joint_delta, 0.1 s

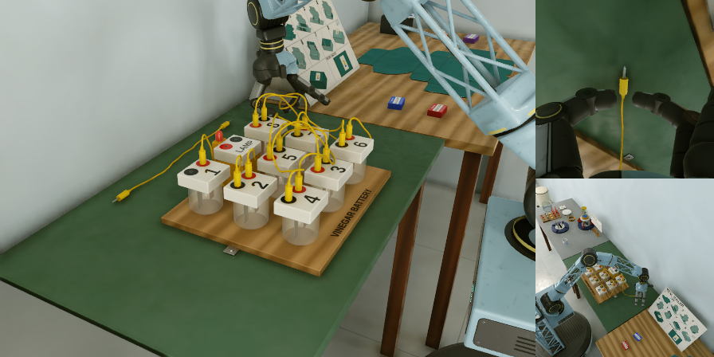R joints 3 43 -36 82 19 64 95, 725 -350 36, -9 -8 -99, -70 -70 12, 19, tips 0 -23 158, 30 123 159, 0 20 160, -30 125 157. Torso joints 265. Base. Camera 215 894 598, 35 -80 -50, -92 -40 0

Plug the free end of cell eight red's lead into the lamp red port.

R504511506511507477496499t500499500i500503498m500500500r500500500
